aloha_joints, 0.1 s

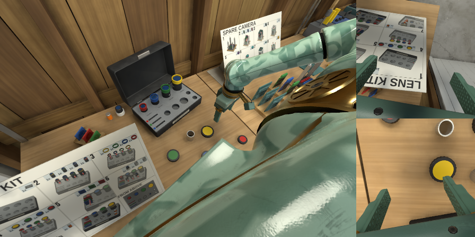R joints 35 93 -71 118 88 -63 47, 268 -458 909, 0 0 -100, -4 100 0, 79. L joints 80 62 -66 127 139 -131 94, 363 267 1127, 0 1 -100, 30 95 1, 110. Torso joints 417. Base. Head -42 55. Camera 95 -49 1443, 43 -38 -82, -67 -74 0
[1.393, 1.078, -1.149, 2.208, 2.431, -2.283, 1.637, 1.00, 0.606, 1.620, -1.232, 2.059, 1.542, -1.107, 0.814, 0.72, 0.417, 0.000, 0.000, 0.000, -0.734, 0.959]

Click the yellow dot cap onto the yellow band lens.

[1.393, 1.077, -1.149, 2.207, 2.431, -2.283, 1.637, 1.00, 0.599, 1.588, -1.233, 2.076, 1.503, -1.124, 0.874, 0.72, 0.417, 0.000, 0.000, 0.000, -0.732, 0.958]
